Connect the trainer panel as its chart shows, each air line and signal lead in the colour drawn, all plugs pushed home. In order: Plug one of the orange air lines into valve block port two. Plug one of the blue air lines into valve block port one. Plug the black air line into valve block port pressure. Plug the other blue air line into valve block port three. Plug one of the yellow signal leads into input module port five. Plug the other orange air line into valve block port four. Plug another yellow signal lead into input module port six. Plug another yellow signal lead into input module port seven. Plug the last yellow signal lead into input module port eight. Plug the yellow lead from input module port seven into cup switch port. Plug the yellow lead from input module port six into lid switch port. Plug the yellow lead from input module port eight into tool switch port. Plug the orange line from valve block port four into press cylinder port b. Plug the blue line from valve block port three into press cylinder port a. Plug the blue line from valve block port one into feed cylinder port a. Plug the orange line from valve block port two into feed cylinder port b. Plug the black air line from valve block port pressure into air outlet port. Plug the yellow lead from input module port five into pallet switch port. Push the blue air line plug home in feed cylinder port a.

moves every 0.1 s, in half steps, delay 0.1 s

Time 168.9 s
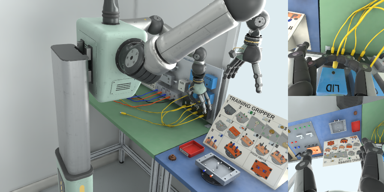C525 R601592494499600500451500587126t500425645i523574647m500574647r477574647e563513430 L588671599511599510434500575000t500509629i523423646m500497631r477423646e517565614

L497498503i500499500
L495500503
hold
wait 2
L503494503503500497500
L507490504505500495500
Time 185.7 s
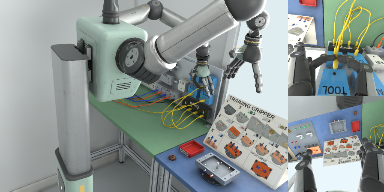C525 R601592493499600500451500587126t500425645i523574647m500574647r477574647e563513430 L588647600508599507438500579001t500512629i523412641m500493631r477424646e515546612

hold
L495498503
hold
Lt500492495r500499499
L496498501
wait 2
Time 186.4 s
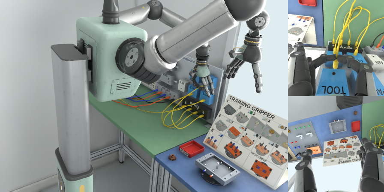C525 R601592494499600500451500587126t500425645i523574647m500574647r477574647e563513430 L588647600508599507438500579001t500512629i523412641m500493631r477423645e515546612

hold
L501494504
L505488505
L508490506
L510494506
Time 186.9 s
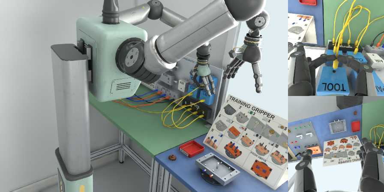C525 R601592494499600500451500587126t500425645i523574647m500574647r477574647e563513430 L590645601508599507438500579001t500512629i523412641m500493631r477423645e515545611

L508500506
L506502509
L504500507
L503496505
L504494507499502498500t500490494m500516489
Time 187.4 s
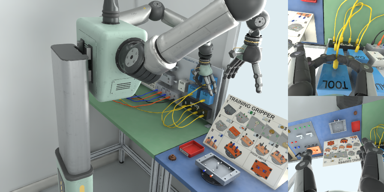C525 R601592493499600500451500587126t500425645i523574647m500574647r477574647e563513430 L592645602508599507438500579001t500512629i523412641m500493631r477423645e517546610

L505494509t500488493m500519487
L504494507500502500500t500487492m500521485
L503496505t500485491m500523483
Lt500484489m500525480
L503496503501500498500m500526479
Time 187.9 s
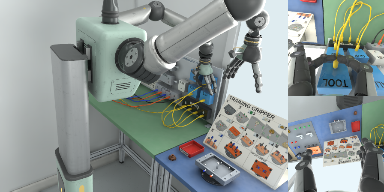C525 R601592493499600500451500587126t500425645i523574647m500574647r477574647e563513430 L592645603508600506440500580001t500512629i523412641m500493631r477423645e517547609

Lt500484489
hold
L503496505
L506496507499502498500
L509494510499504498500
L509494512
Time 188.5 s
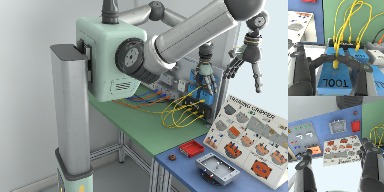C525 R601592493499600500451500587126t500425645i523574647m500574647r477574647e563513430 L593645603508599506440500580001t500512629i523412641m500493631r477423645e517547609

L512494513
L514494513
hold
hold
L506496509
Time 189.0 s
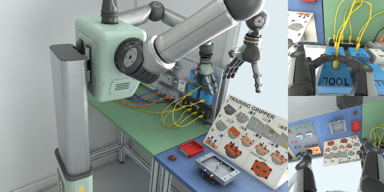C525 R601592493499600500451500587126t500425645i523574647m500574647r477574647e563513430 L594645604508599506441500581001t500512629i523412641m500493631r477423645e517547608

L506496509
hold
hold
hold
L504496507m500525480
Lt500489492i500496497m500518486r500493497
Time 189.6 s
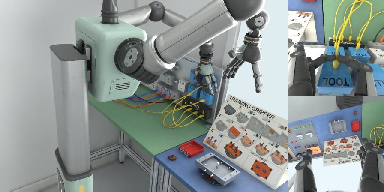C525 R601592493499600500451500587126t500425645i523574647m500574647r477574647e563513430 L594645604509599506441500581001t500512629i523412641m500493631r477423645e517547609

L499494504t500500498i500492494m500502495r500483491
L496490501t500507501m500491499r500481489
L493476498t500509501i500486489m500489499r500485490
L488462495t500509501m500489500r500490492
L476456486t500504500m500494501r500494494
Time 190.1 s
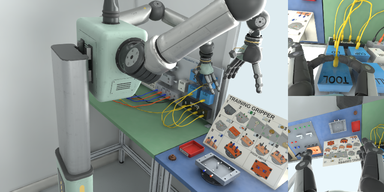C525 R601592494499600500451500587126t500425645i523574647m500574647r477574647e563513430 L594642603509599507441500581015t500518629i523403634m500485630r477403634e516544610

L461456477i500496496m500499501r500496496
L444468461
L429482451i500498498e472474520
L419492443i500498498e472478520
L416494442e473484522
